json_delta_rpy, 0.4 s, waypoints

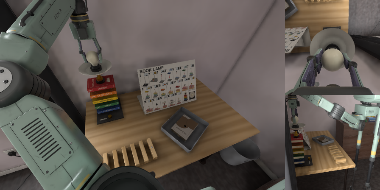R 789 28 380, 0 0 -100, 9 100 0, 55. Base. Head -20 44. Camera 234 -27 623, 68 -24 -70, -33 -94 0

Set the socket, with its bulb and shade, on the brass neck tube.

{"arm": {"position": {"x": 0.1, "y": 0.1, "z": 0.0}, "rotation": {"roll": 0.0, "pitch": 0.0, "yaw": 12.7}, "grip": 0.57}, "base": {"forward": 0.1, "left": 0.0, "turn_left": 0.0}, "head": {"pan": 0.0, "tilt": -0.1}}
